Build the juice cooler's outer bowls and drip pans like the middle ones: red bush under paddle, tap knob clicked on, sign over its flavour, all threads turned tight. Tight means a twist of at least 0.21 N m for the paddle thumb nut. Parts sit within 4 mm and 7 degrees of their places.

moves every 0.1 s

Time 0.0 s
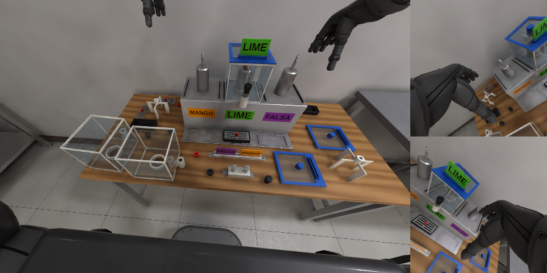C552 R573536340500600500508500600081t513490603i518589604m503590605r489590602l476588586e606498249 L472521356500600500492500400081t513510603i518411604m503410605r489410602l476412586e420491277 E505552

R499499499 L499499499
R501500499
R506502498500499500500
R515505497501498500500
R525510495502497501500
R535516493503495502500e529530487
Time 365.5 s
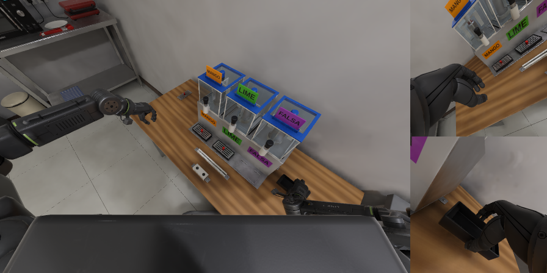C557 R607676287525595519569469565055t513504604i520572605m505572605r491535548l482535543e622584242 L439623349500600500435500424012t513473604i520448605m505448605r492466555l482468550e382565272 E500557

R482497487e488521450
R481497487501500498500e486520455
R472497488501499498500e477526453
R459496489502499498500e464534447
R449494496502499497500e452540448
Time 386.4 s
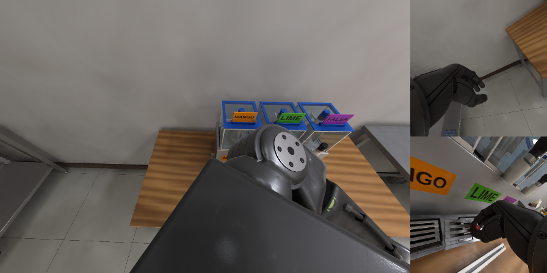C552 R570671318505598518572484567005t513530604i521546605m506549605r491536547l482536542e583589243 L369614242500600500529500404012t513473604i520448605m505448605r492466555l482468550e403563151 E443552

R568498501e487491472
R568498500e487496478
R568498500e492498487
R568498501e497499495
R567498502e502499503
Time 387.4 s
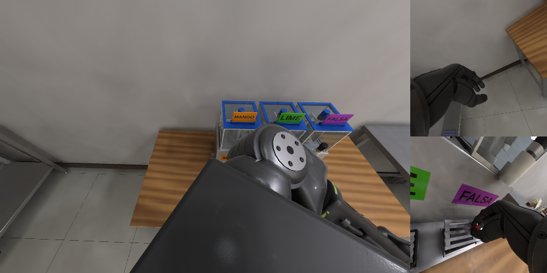C552 R624671323505598518572484567005t513530604i521546605m506549605r491536547l482536542e585586243 L368614242500600500529500404012t513473604i520448605m505448605r492466555l482468550e402563151 E443552

R524512511
R513513507
R506512504
R501509501
hold
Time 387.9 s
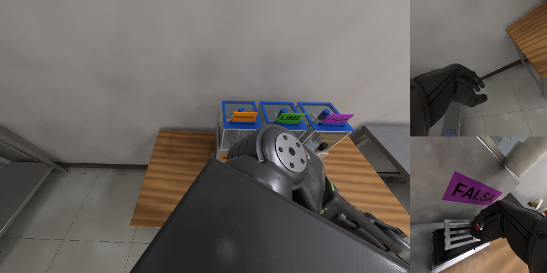C552 R629676325506598518572483567005t513530604i521546605m506549605r491536547l482536542e587589249 L368614242500600500529500404012t513473604i520448605m505448605r492466555l482468550e402563151 E443552

Rt502514495
hold
hold
R499501500501497498500
R498503501501494496500
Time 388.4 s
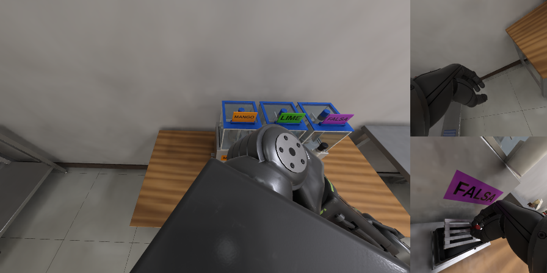C552 R629677325506598519571482568005t514530604i521546605m506549605r491536547l482536542e586590249 L368614242500600500529500404012t513473604i520448605m505448605r492466555l482468550e402563151 E443552

R498504500501494496500
R499505500501496498500
R500506500
R500507500
R500505498
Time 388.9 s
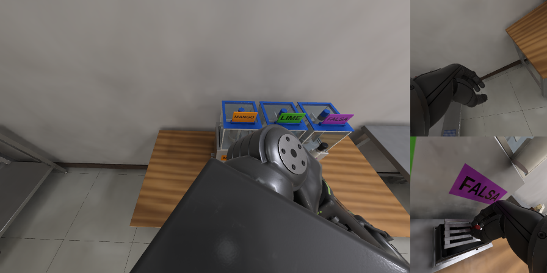C552 R628679325508598520567480571005t514530604i521546605m506549605r491536547l482536542e583594249 L368614242500600500529500404012t513473604i520448605m505448605r492466555l482468550e402563151 E443552

R500503496
R500500493
R500500494
R499499495
R498500498
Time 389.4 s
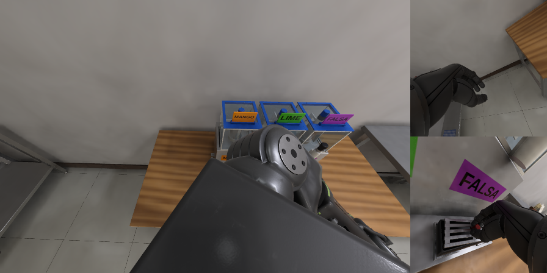C552 R628680323508598520567480571005t514530604i521546605m506549605r491536547l482536542e582594248 L369614242500600500529500404012t513473604i520448605m505448605r492466555l482468550e402563151 E443552

R497501500499500501500
R496502502498500503500
R497504503494500504500t500512496
R498505503491500505500
R499506503488500504500
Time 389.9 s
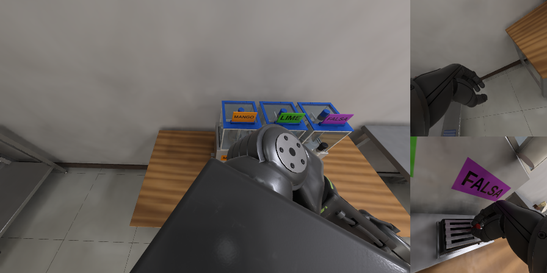C552 R627681324504599513568488572005t514532604i521547606m506551605r491536547l482536542e586590251 L368614242500600500529500404012t513473604i520448605m505448605r492466555l482468550e402563151 E443552

R499505503488500502500
R500504503490500501500t501510496i497492497e513488520
R501502502e507495513
R502502502497500501500e502499507
R501502501e501501503
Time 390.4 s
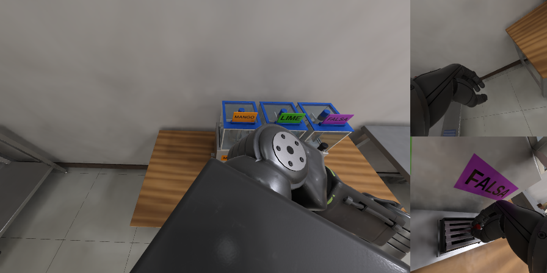C552 R628682325502600503568497573005t513530604i520547605m506550605r491536547l482536542e592585258 L369614242500600500529500404012t513473604i520448605m505448605r492466555l482468550e403563151 E443552

R501502501499500500500
hold
hold
R500494500e497501492
R500486500501500500500e493503484
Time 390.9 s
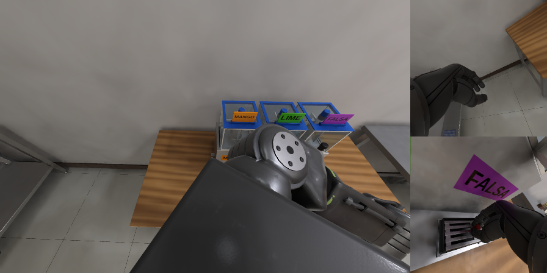C552 R628681325503600502568497573005t513530604i520546605m505549605r491536547l482536542e592585258 L369614242500600500529500404012t513473604i520448605m505448605r492466555l482468550e402563151 E443552

R501484500505500499500e487510477
R501488500510500497500e481517475
R501492500514500496500
R501494500515500495500
hold
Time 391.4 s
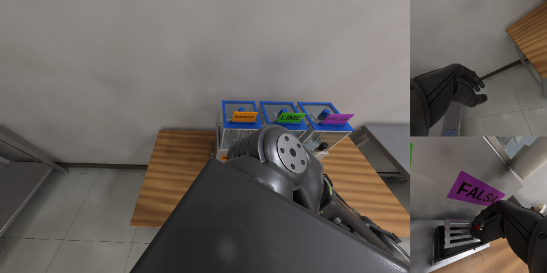C552 R629676326507598518568482571005t514530604i520546605m505549605r491536547l482536542e585592248 L369613242500600500529500404012t513473604i520448605m505448605r492466555l482468550e402563151 E443552

R500499500505500498500
R500500500
hold
hold
Rt500513496i499494498
hold
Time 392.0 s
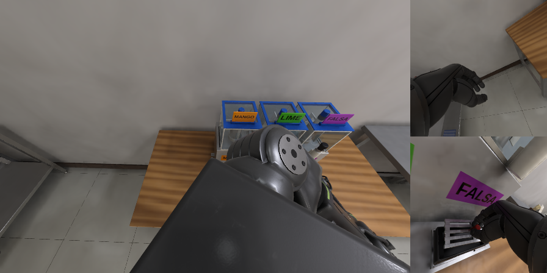C552 R629676325508598520567480571005t514530604i520546605m505549605r491536547l482536542e582594247 L368613242500600500529500404012t513473604i520448605m505448605r492466555l482468550e402563151 E443552

hold
R500500501
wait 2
R500500500
hold
R500500499501499500500
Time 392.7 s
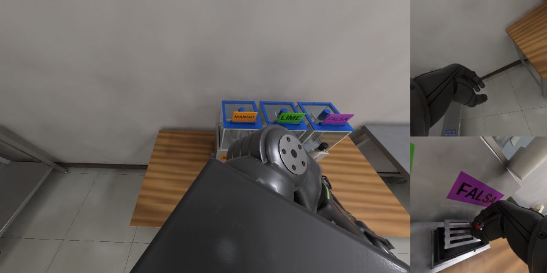C552 R629676326508598520567480571005t514530604i520546605m505549605r491536547l482536542e582594247 L369613242500600500529500404012t513473604i520448605m505448605r492466555l482468550e402563151 E443552

R501502498506497501500
R502504497510494501500
R502505497509494501500
R501505498
R500506500
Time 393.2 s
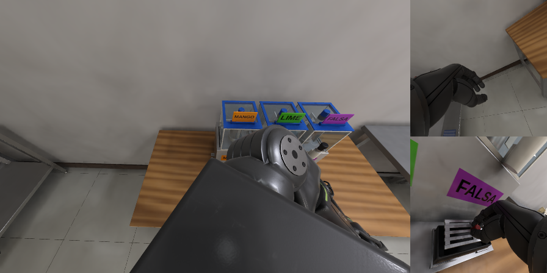C552 R629678325506595529563474573005t514530604i520546605m505549605r491536547l482536542e580596247 L368613242500600500529500404012t513473604i520448605m505448605r492466555l482468550e402563151 E443552

R500507500
R500506498
R500503495
R500501494
R499500494
